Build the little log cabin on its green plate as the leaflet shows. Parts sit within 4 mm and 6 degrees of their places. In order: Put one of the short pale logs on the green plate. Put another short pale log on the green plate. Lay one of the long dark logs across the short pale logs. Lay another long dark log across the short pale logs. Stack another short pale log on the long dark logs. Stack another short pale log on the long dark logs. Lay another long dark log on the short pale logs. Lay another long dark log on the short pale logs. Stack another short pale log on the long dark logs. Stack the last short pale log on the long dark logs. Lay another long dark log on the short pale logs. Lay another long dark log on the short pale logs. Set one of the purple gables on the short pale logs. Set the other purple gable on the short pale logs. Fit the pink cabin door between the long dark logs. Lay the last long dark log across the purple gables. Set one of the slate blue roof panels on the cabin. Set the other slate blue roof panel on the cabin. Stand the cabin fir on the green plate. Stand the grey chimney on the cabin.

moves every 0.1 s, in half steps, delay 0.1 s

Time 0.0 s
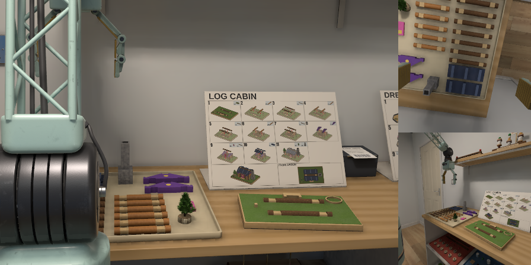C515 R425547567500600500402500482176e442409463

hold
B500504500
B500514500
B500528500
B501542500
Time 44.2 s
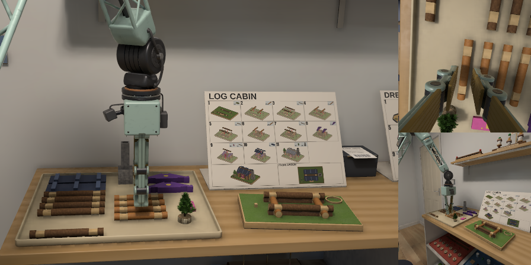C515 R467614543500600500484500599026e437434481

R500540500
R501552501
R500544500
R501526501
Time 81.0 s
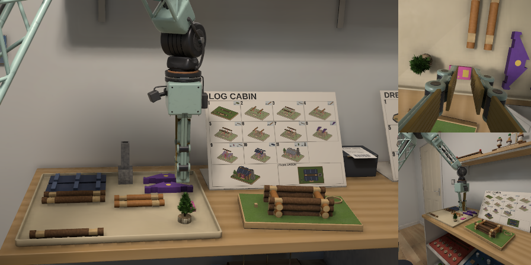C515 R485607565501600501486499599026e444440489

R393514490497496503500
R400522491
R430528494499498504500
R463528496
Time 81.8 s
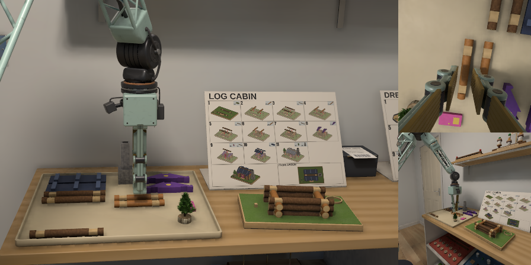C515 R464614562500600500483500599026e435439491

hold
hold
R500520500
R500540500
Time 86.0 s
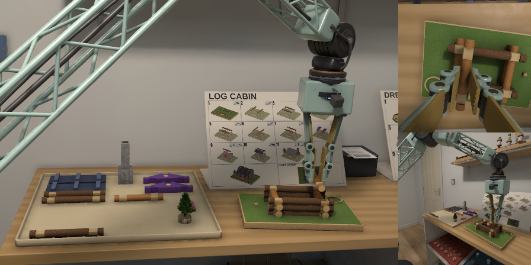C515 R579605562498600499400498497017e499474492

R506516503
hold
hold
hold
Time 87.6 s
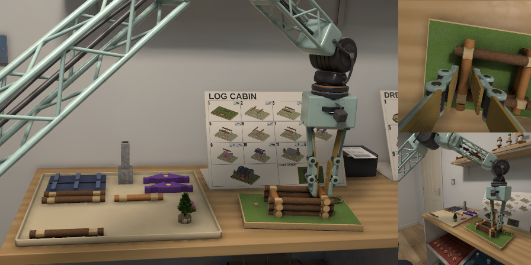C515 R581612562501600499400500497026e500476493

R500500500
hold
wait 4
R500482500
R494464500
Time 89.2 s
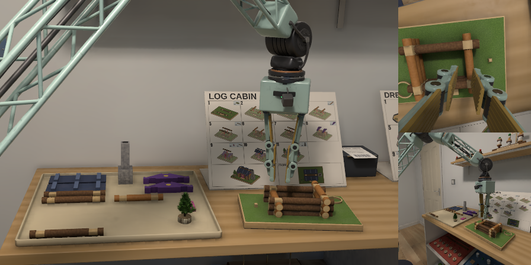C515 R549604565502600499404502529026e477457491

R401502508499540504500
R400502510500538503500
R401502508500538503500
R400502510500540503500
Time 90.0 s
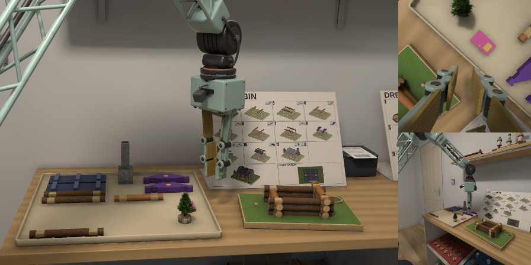C515 R507605568501600500435501576026e455445491

R398504508499540504500
R400506510500538503500
R400506510500538503500
R400510510500538503500
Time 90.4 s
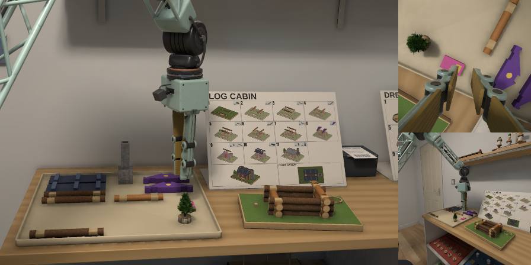C515 R486606570501600500460501591026e444442492

R397516510500534503500
R400522510502528504500
R427528507502516504500
R460530502499506504500
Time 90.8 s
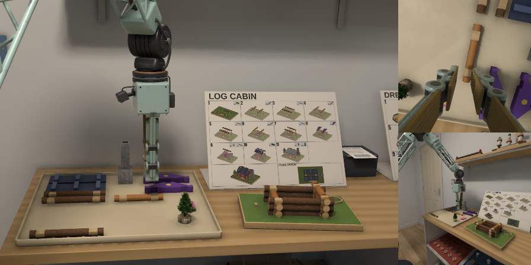C515 R465610572502600500482500598026e434441495

R485524502
R493516502
hold
R500502500501500501500
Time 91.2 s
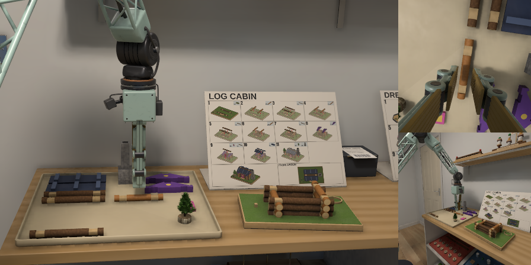C515 R462614572500600499483501598026e434443497

hold
hold
R500522500
R499542501
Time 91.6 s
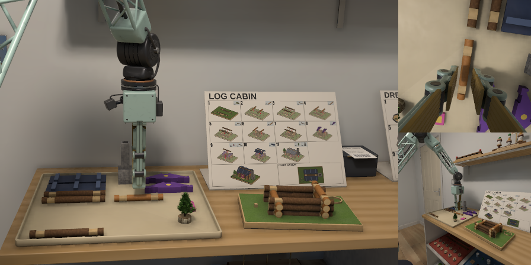C515 R462614572500600500483500599026e435443498

R499552501
R500542500
R500524500
hold
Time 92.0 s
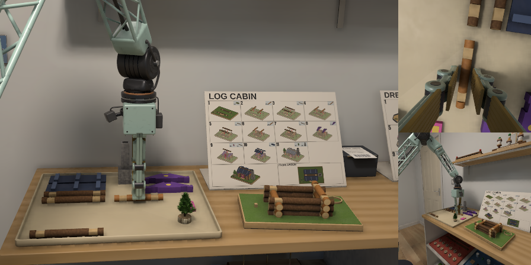C515 R462624572500600500483500599026e437448503

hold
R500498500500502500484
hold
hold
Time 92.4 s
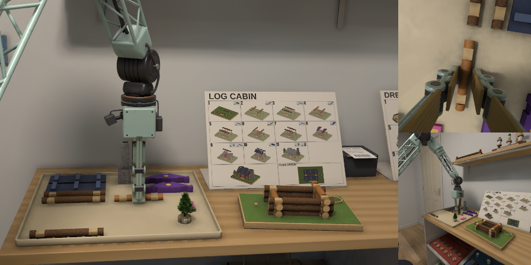C515 R462624572500600500484500599025e437447503

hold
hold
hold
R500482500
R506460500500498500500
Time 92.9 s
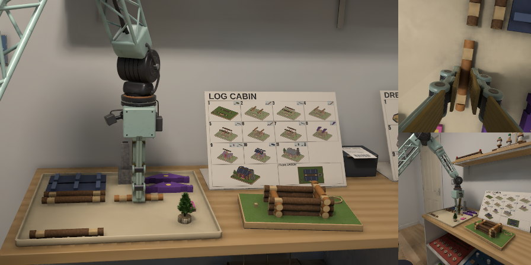C515 R462623572500600500484500599017e436447502

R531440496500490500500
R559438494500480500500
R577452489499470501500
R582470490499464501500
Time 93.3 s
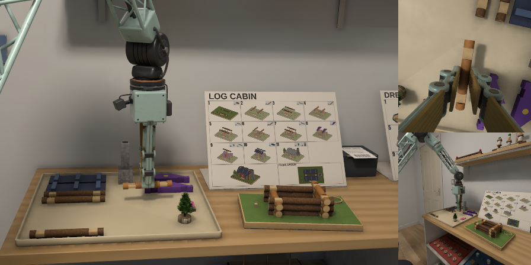C515 R472611571499600500471499596017e439442495

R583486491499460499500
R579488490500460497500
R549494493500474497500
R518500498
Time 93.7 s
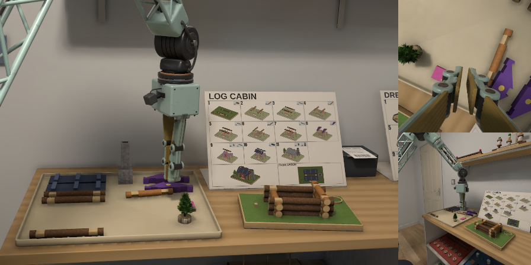C515 R487608569498600500447499585010e447443493

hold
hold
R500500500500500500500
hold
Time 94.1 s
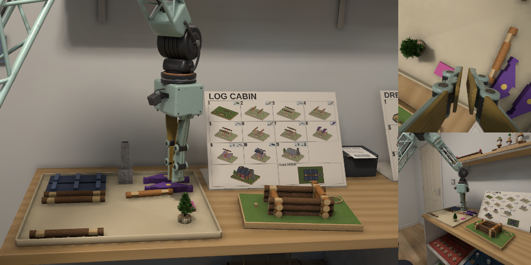C515 R487608569499600500447500585010e447443493

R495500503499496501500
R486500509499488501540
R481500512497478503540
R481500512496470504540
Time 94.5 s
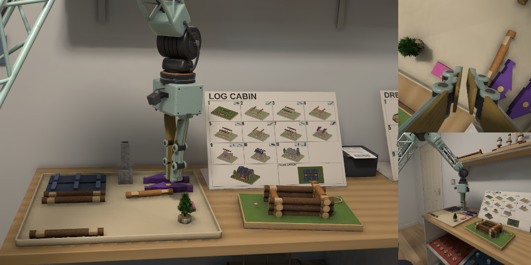C515 R484609571498600499440500580011e446444494

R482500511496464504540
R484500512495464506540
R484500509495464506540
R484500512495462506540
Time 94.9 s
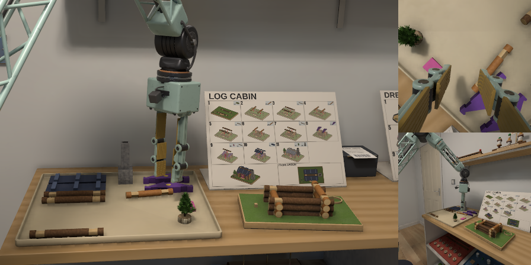C515 R481608573495600494421500562066e446446498

R484500509493462505540
R482500511493462505540
R482500511495464503540
R484500509495464503534
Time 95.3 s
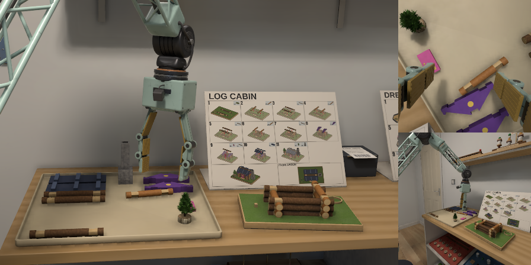C515 R477608575495599488407500538124e444449502

R485502511493464502500
R485502511493462502500
R484500509492462500500
R484498512492464500500
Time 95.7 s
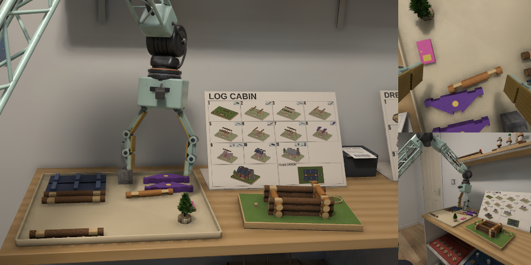C515 R474608577498598482401500511143e442451506

R482502511492464500500
R484504509493464499500
R484504509493464499500
R482506511493464499500
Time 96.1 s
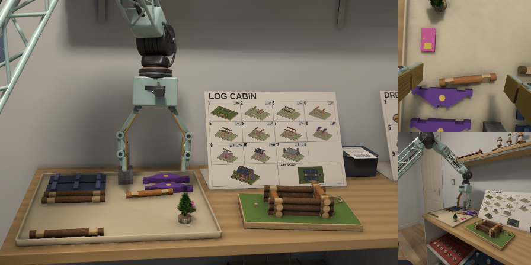C515 R470609580503597477401500485143e438454511

R488512508496470499500
R493518502499482499500
R499516499499492499500
R499512499499496499500
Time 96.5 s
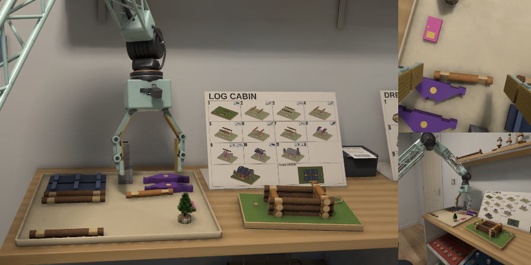C515 R469612580508597475405500469143e435456514

R499504501500498500500
R500502500
hold
hold
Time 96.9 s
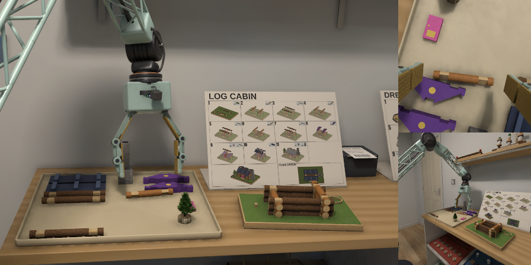C515 R469612580508597475405500468143e435456514

R500524497
R503548494
R502560491
R501550493
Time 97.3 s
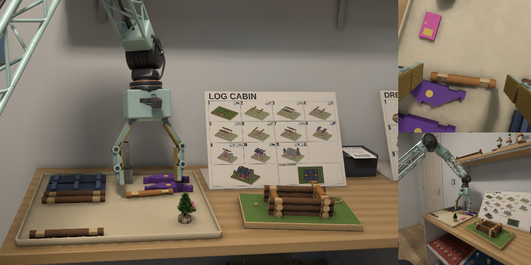C515 R469620579508596475405500469143e436459517

R501530496
hold
hold
R500498500501498501479
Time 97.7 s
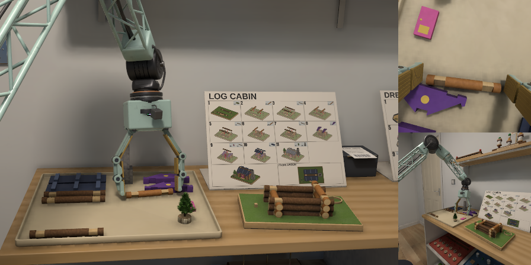C515 R469624579508597475405500469143e437461519

hold
hold
hold
hold
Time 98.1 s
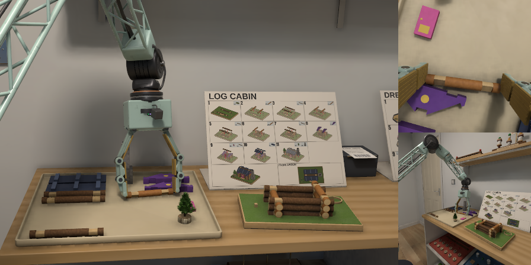C515 R469624579507597475405499468129e437460518

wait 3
R500482500
R503462500501502499500
R520446496505510494500
R541446491511520491500
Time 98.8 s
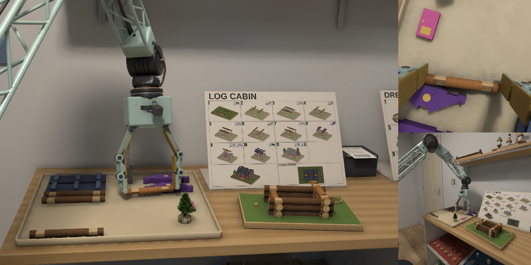C515 R470619579508597476405500469129e436457515

R552458487512528489500
R552476487512532487500
R549492490511534485500
R548492489512534484500
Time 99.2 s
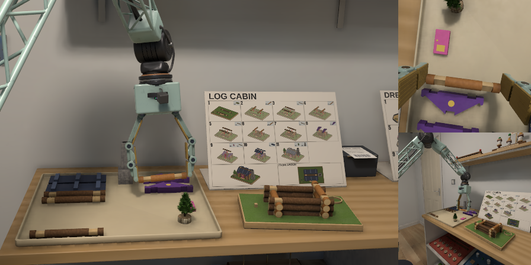C515 R480612576511598483401510490129e440451507

R546492490512534484500
R548492489512534484500
R548496489512532487500
R548496489512532487500
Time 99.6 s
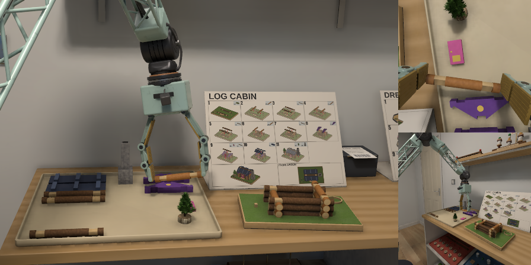C515 R490610574518598488403520516129e442449503

R549496490513534485500
R549496490513534485500
R548496489515534486500
R548496489515534486500
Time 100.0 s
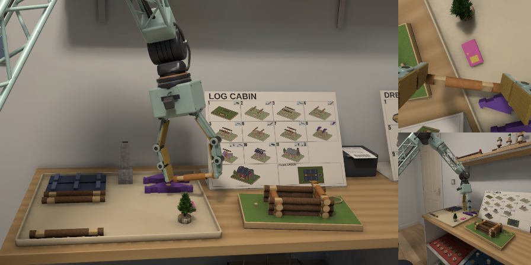C515 R500610572524597492413525541129e444447500

R549496490515534486500
R549496490515532486500
R548496489516532488500
R549496487516532488500
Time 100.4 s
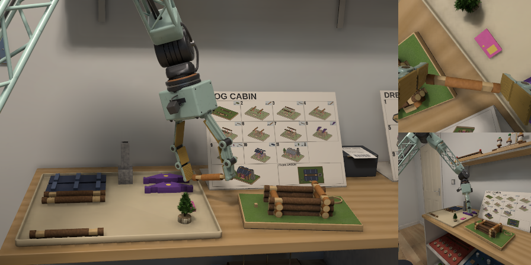C515 R510609570530595496428526564129e447446497

R550498489516534488500
R549498490516534488500
R549498487516532488500
R549496487516532488500
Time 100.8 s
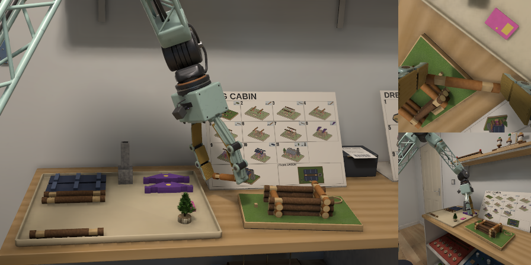C515 R521609568536593499448521583129e450446495

R550498489518532486500
R549498490518532486500
R550498489519532488500
R552498487518532489500
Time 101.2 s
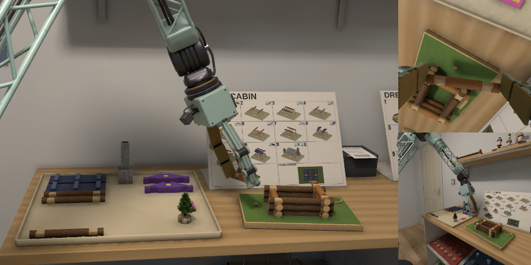C515 R531608565544590501471513595129e453446494

R557498487518532489500
R562502488518530489500
R552508487512522492500
R535516491505512494500
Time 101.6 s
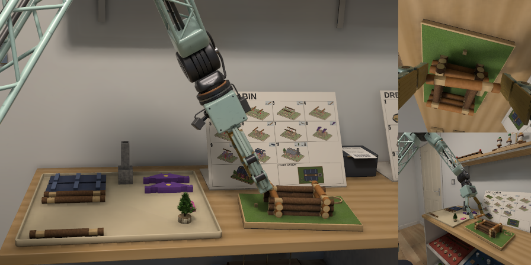C515 R543608562549587502493502600129e458448494

R520514496501504496500
R511510499500502497500
R504504498
hold
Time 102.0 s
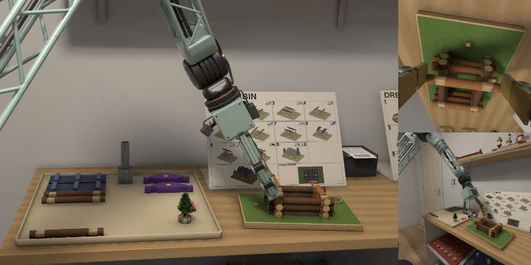C515 R547611562551586501497500600129e460450495

hold
hold
R500506500501500501500
R500514500500500503500
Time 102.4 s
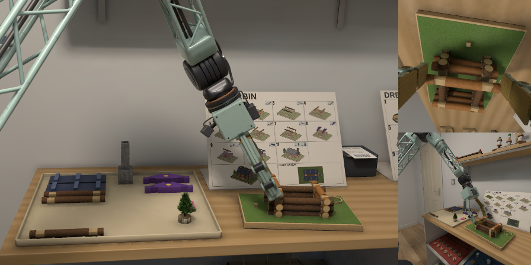C515 R547611562551586501497500600129e460450495

R501518499
R500516500
R500510500
hold
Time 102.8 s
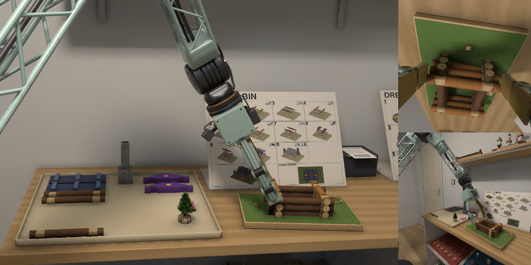C515 R547614562550586501497500600129e461452496

R499502499
hold
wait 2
R500502500500500500514
hold
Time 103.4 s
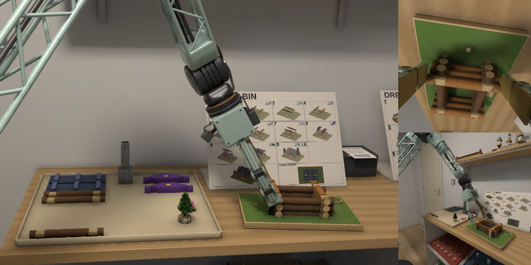C515 R547615561550587501497500600129e462452497

hold
hold
hold
hold
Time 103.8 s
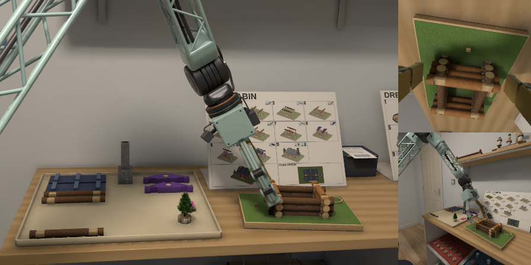C515 R547615561550587501497500600143e462452497

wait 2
R500482500
R494464500
R470448500501500501500
R441448503500498503500
R411460503499498507500
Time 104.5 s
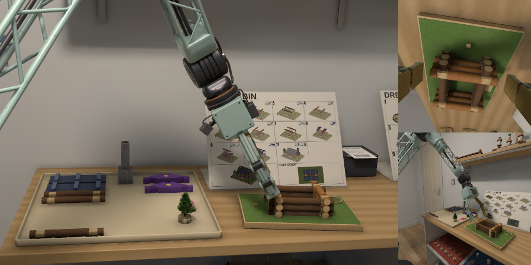C515 R543607562550587502497499600143e456446492

R394476504498498511500
R388490505498498514500
R387494503498496517460
R386498505498496520460
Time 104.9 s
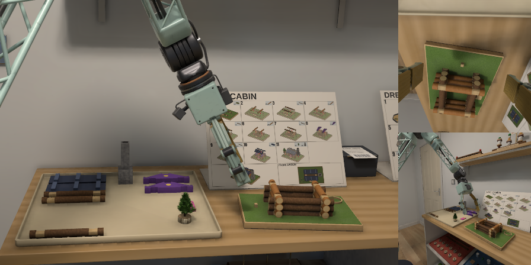C515 R521602562544590503495499600143e444440488

R385498502498496520460
R386500505498496520460
R384502503498496520460
R386504505498496520460
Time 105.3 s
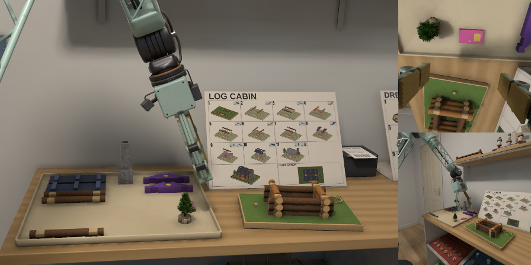C515 R498602563534594504492499600109e435436486

R385502502497496519460
R385502502497496521460
R386506505497496521460
R386508505497496521468
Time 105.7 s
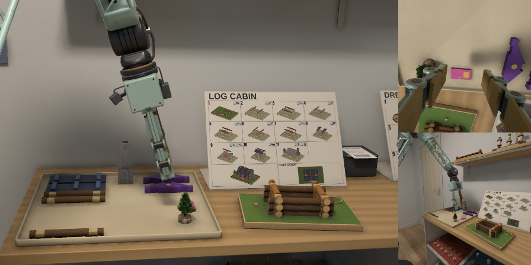C515 R474602564524597503489500599051e427434484

R384508503497496521500
R384508503498496520500
R386510505498496520500
R386512505497496521500
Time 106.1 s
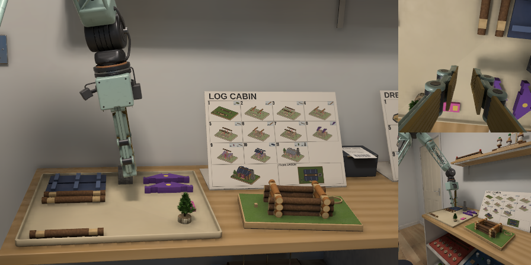C515 R451604564513599502486500599027e420433485

R388516505497496521500
R391524504498496517500
R400532504498496514500
R428538502
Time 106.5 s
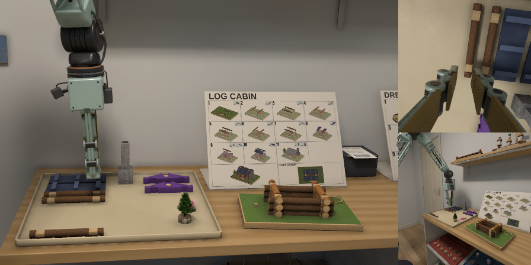C515 R428607565504600501483500599027e413434489

R463536502
R486528501
R494516500
R497506500
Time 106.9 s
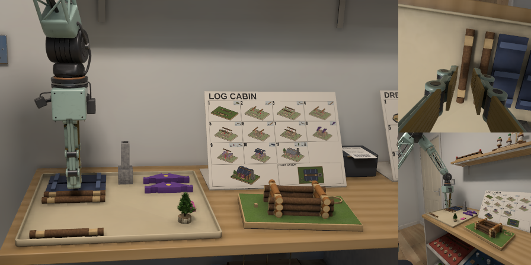C515 R420614565501600500483500599027e412436493

hold
hold
R499520499
R499542499
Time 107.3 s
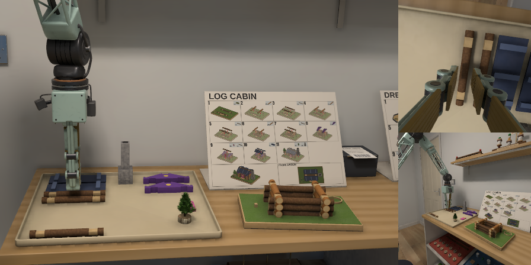C515 R420614565500600500483500599027e412437494

R499552501
R500544500
R499524499
R500510500
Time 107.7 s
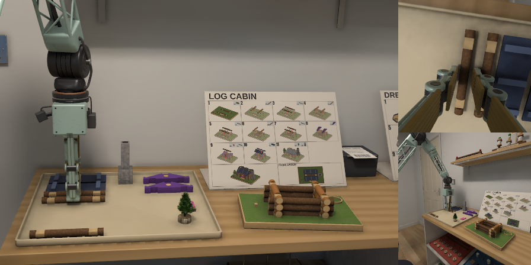C515 R420624565500600500483500599027e413441500

hold
R500500500500500500484
hold
hold
